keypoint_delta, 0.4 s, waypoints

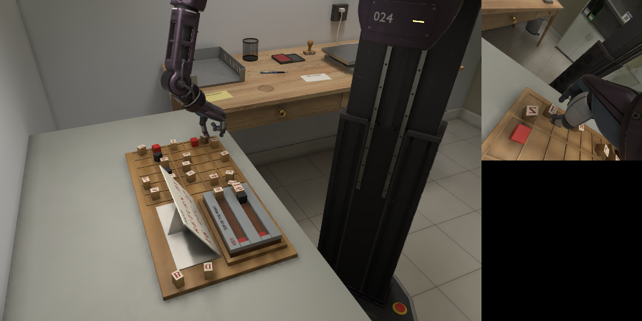R -75 533 926, 0 100 0, 96 0 28, 16, tips 13 19 104, 12 60 106, 5 36 62, -8 34 55, -18 33 50. Base. Camera 591, 0 56 83, 100 0 0

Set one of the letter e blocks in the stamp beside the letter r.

R499520501510501501494501497t499505500i500493500m500500500r500500500l500501499 B500500500
